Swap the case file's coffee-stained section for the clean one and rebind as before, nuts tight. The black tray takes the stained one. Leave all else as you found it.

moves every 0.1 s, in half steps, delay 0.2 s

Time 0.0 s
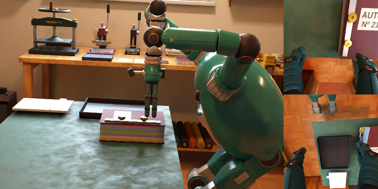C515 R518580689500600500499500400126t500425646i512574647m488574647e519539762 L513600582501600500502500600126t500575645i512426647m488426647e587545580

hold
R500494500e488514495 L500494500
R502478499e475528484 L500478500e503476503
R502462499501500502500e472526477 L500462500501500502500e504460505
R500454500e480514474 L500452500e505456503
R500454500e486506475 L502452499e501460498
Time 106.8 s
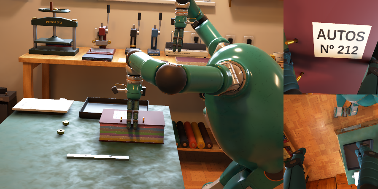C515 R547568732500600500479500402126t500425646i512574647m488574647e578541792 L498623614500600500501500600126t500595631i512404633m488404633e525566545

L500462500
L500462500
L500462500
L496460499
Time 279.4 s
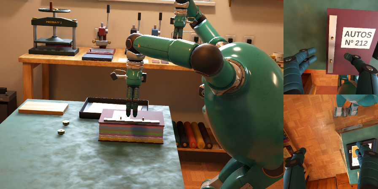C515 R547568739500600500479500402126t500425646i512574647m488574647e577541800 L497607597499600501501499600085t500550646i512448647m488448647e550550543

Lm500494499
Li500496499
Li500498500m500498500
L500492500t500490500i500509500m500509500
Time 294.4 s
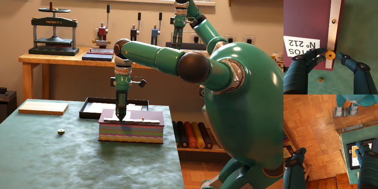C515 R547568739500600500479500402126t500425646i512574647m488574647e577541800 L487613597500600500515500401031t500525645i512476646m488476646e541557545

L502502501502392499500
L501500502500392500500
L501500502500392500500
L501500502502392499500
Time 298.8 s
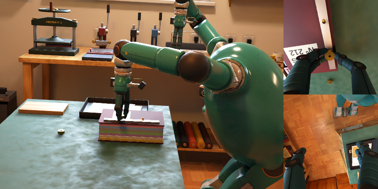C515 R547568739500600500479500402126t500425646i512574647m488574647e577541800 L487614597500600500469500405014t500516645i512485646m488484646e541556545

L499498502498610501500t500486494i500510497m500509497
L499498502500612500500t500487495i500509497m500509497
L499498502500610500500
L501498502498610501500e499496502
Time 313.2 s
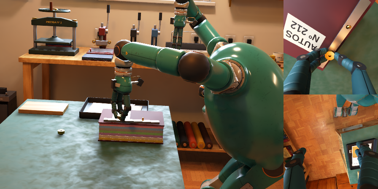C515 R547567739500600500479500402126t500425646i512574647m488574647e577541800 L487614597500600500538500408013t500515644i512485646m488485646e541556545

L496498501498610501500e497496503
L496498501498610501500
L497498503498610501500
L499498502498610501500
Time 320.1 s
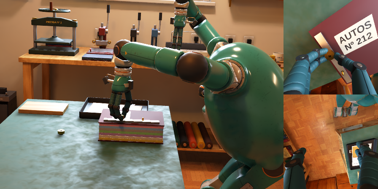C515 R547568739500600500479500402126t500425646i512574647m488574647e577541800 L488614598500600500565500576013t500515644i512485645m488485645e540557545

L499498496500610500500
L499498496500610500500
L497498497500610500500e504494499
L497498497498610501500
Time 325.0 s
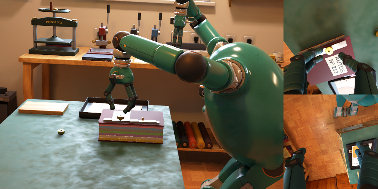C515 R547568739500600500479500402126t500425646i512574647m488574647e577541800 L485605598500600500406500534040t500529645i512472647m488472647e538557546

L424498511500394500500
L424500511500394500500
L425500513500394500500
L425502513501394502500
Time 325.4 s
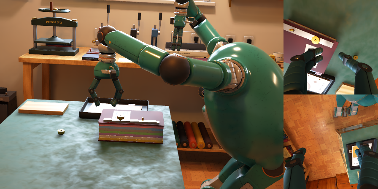C515 R547568739500600500479500402126t500425646i512574647m488574647e577541800 L471603600500600500409501459040t500529645i512472647m488472647e527561553

L425502513501394502500e456504550
L429504512501396502500
L432510511500396500500
L436518510500394500500
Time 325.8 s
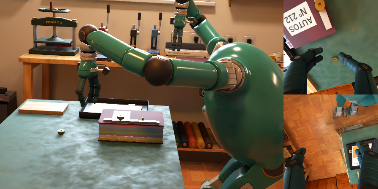C515 R547568739500600500479500402126t500425646i512574647m488574647e577541800 L455603603501600500466500406040t500529645i512472647m488472647e515564564

L443528510501394502500
L450536508501394502500
L460542505501396502500e478514533
L468546505500396500500e485512527
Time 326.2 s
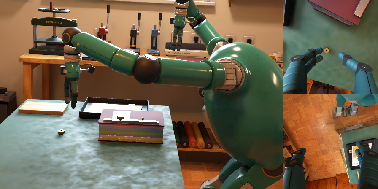C515 R547568739500600500479500402126t500425646i512574647m488574647e577541800 L441607606501600500542500409040t500529645i512472647m488472647e507566575

L476546505501394502500
L484548503501394502500
L492544500502394501500
L494538502502398499500
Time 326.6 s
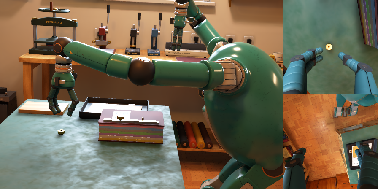C515 R547568739500600500479500402126t500425646i512574647m488574647e577541800 L434617607500600500594500465040t500529645i512472647m488472647e503570581

L498530501500416500500
L498522501500438500500
L500512500500466500500e501500498
hold
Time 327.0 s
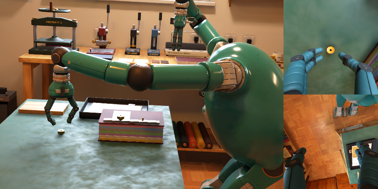C515 R547568739500600500479500402126t500425646i512574647m488574647e577541800 L432625607500600500594500535040t500529645i512472647m488472647e502574582

hold
L500500500
hold
hold
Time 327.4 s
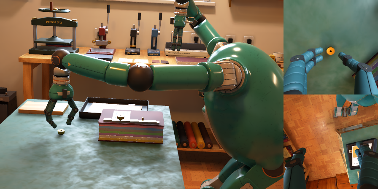C515 R547567739500600500479500402126t500425646i512574647m488574647e577541800 L432626607500600500587500549040t500529645i512472647m488472647e502574582

hold
L502508499t500497499i500503499m500503499
L502516499t500486496i500511497m500511497
L502526499t500497499i500503499m500503499
L502530499t500486496i500511497m500511497
L502528499t500504502i500498501m500498501
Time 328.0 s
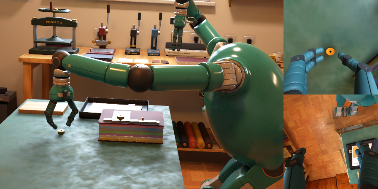C515 R547568739500600500479500402126t500425646i512574647m488574647e577541800 L433628607500600500587500549033t500525644i512475646m488475646e503575582

L500520500m500497502
Lt500508503i500495502
L500504500i500497501
L500500500
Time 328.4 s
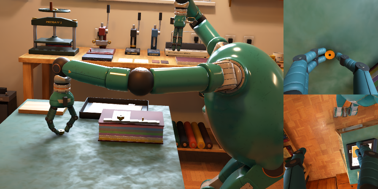C515 R547568739500600500479500402126t500425646i512574647m488574647e577541800 L433634607500600500587500549026t500522644i512479645m488479646e503578581

hold
Lt500496500i500504500m500504500
L500502500t500495500m500505500
Lt500495500i500505500m500505500
Lt500495500i500504500m500505500
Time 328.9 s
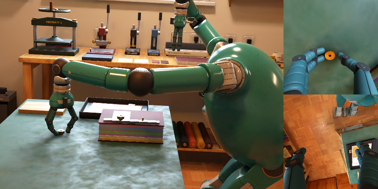C515 R547568739500600500479500402126t500425646i512574647m488574647e577541800 L433634607500600500587500549029t500523645i512478646m488478647e503578581

Lt500495500i500504500m500505500
Lt500494498i500504499m500505498
Lt500482492i500513495m500514494
Lt500473485i500521491m500522490
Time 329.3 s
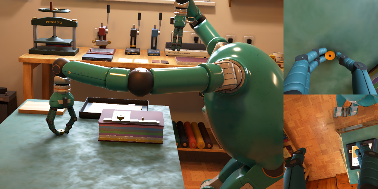C515 R547568739500600500479500402126t500425646i512574647m488574647e577541800 L433634607500600500587500549020t500519646i512482647m488482647e503578581

Lt500475487i500519492m500520492
Li500519492m500521491
hold
Li500520492
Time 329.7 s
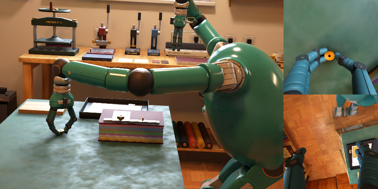C515 R547568739500600500479500402126t500425646i512574647m488574647e577541800 L433634607500600500587500549014t500515644i512484646m488484646e503578581

hold
L500498500
L500488500
L500474500501498502500
L502452499501492502500
L506434498502484499500
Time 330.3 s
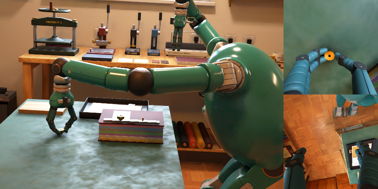C515 R547568739500600500479500402126t500425646i512574647m488574647e577541800 L433633607500600500587500549014t500515644i512484646m488484646e503578581

L514422498502474499500
L524418497500468500500t500478489i500519492m500520492
L540422495499464498500e522460469
L556430492499464498500
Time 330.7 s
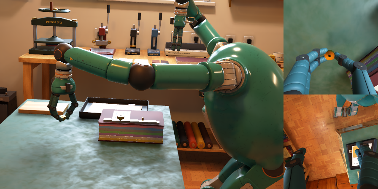C515 R547568739500600500479500402126t500425646i512574647m488574647e577541800 L435618607500600501579500561014t500515644i512484646m488484646e504572580

L572444490500464500500
L585458490502462499500
L594474487501462498500t500478490m500519492
L598488486501464498500
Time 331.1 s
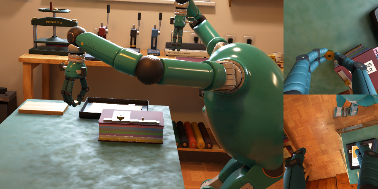C515 R547568739500600500479500402126t500425646i512574647m488574647e577542800 L448604605499600500560501580014t500516644i512484646m488484646e510565570

L602496487501464498500t500479490
L602500487502462499500i500518492m500518492
L602502487500462500500
L602502487501464498500t500480491i500517493m500518493
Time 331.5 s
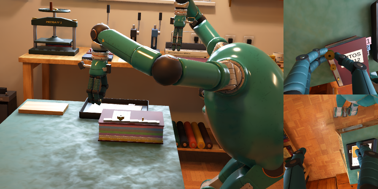C515 R547568739500600500479500402126t500425646i512574647m488574647e577542800 L469601602499600500536500593014t500516644i512484646m488484646e523562556

L603502489501464498500
L601502488501462498500
L590502489501462498500
L576500491501464498500t500480491m500517493
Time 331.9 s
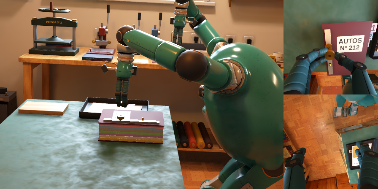C515 R547568739500600500479500402126t500425646i512574647m488574647e577542800 L491602599499600500509500600014t500516644i512484646m488484646e540556546

L555500495502472499500
L534500496500480500500t500481491i500516493
L516502497499490498500m500516493
hold
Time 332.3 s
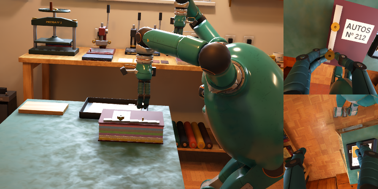C515 R547568739500600500479500402126t500425646i512574647m488574647e577542800 L506602598499600500485500599015t500516644i512484646m488485646e556549542

L500500500
hold
hold
hold
L500508500500492500500
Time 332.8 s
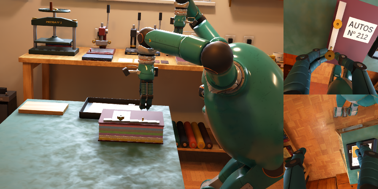C515 R547568739500600500479500402126t500425646i512574647m488574647e577542800 L507602597500600500482500598015t500516644i512484646m488485646e557548542

L499518502500482500500
L499528502500474500500
L499534502502472501500
L501532502502474501500
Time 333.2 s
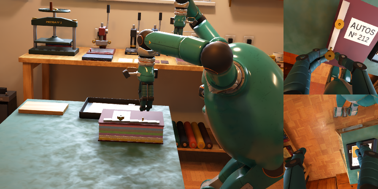C515 R547568739500600500479500402126t500425646i512574647m488574647e577542800 L507604598500600500474500597015t500516644i512484646m488485646e557548542

L501528502500482500500
L499522502500490500500
L499518502
L500510500500500500500
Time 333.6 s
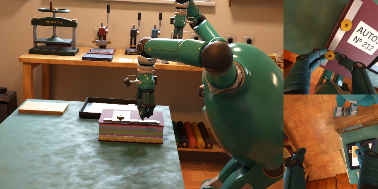C515 R547568739500600500479500402126t500425646i512574647m488574647e577542800 L507611598500600500458500591015t500516644i512484646m488485646e557548542

hold
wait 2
Lt500479491i500517493m500517493
L501500502500512500500
L501502502500534500500
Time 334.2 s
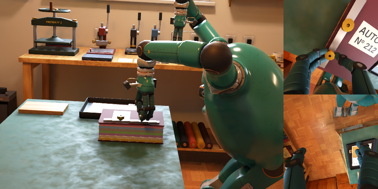C515 R547568739500600500479500402126t500425646i512574647m488574647e577542800 L507613598500600500458500591014t500516644i512485645m488485646e557548542

L501502502500564500500
L502502501500590500500t500481491i500516493m500516493
L502502501500604500500
L502502499500610500500t500482492i500515494m500515494
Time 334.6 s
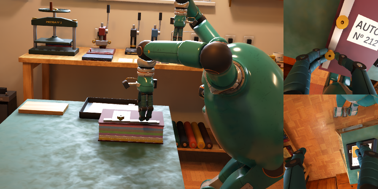C515 R547567739500600500479500402126t500425646i512574647m488574647e577542800 L507613598500600500481500598014t500516645i512485645m488485646e557548542

L502502499498610501500e499506496
L500502500498610501500
L500502500500610500500
L500502500500610500500i500514494
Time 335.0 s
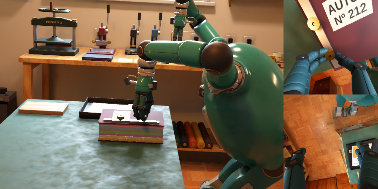C515 R547567739500600500479500402126t500425646i512574647m488574647e577541800 L507613598500600500556500583015t500516645i512485645m488485646e557549542

L500502500498610501500
L500502500498610501500
L500502500500610500500
L498500501500608500500
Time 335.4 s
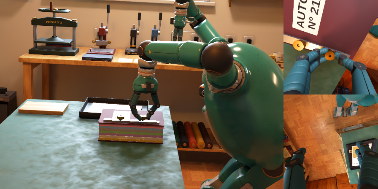C515 R547568739500600500479500402126t500425646i512574647m488574647e577541800 L508613598500600500599500516015t500516645i512485645m488484646e557549542

L498500501498610501500
L498502501498610501500
L498502501498610501500e497508497
L498500501500610500500
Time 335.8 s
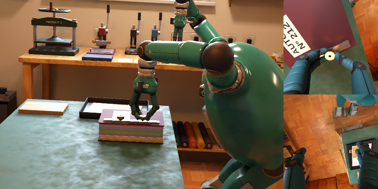C515 R547568739500600500479500402126t500425646i512574647m488574647e577541800 L507613597500600500580501440015t500516645i512485645m488485646e558548541

L498500501500610500500
L499502502498608501500
L499500502498608501500
L499500502498610501500
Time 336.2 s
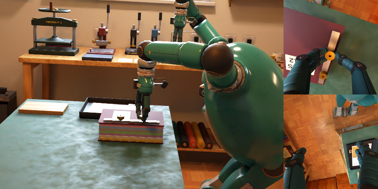C515 R547568739500600500479500402126t500425646i512574647m488574647e577541800 L507613597500600501511501401015t500516645i512485645m488485646e558549541

L499500502498610501500
L499500502498610501500
L499500502498610501500
L499500502498610501500
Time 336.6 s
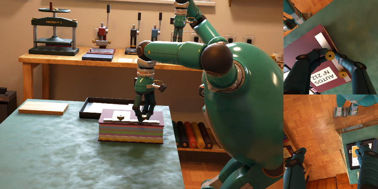C515 R547568739500600500479500402126t500425646i512574647m488574647e577541800 L507613597500600501436500423015t500517645i512485645m488485646e557549541

L499500502498610501500
L501500504498610501500
L501500504498608501500e497508497
L501500502500608500500
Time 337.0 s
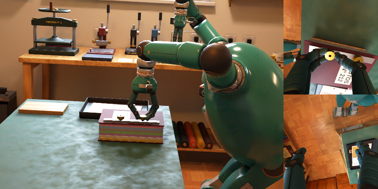C515 R547568739500600500479500402126t500425646i512574647m488574647e577541800 L507613598500600500400500494015t500516645i512485645m488485646e556549541

L501500502500586500500
L501500502500542500500
L501500502500512500500
hold
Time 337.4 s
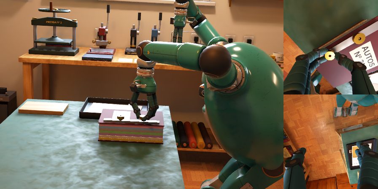C515 R547567739500600500479500402126t500425646i512574647m488574647e577541800 L507613598500600501422500563015t500516645i512485645m488485646e556550541

hold
L500500500500498500500t500490497i500507498m500507498
L500500500500494500500t500499500i500501500m500501500
L500500500500490500500t500501500i500499500m500499500
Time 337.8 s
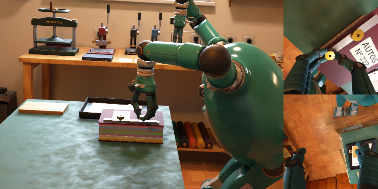C515 R547568739500600500479500402126t500425646i512574647m488574647e577541800 L507613598500600501426500567015t500516645i512485645m488485646e556550541

L498502501500484500500t500502500i500497500m500498500
L498500501500468500500t500503500i500496500m500497500
L500500500500450500500t500505500i500495500m500495500
L500500500500424500500t500505500i500494500m500495500
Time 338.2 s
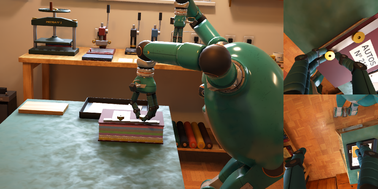C515 R547568739500600500479500402126t500425646i512574647m488574647e577541800 L507613598500600500419500559020t500519645i512482646m488482646e556550541

L499498498500404500500i500496501
L499498498502396499500i500498501
L499498498502392499500t500501500
L501498498502392499500
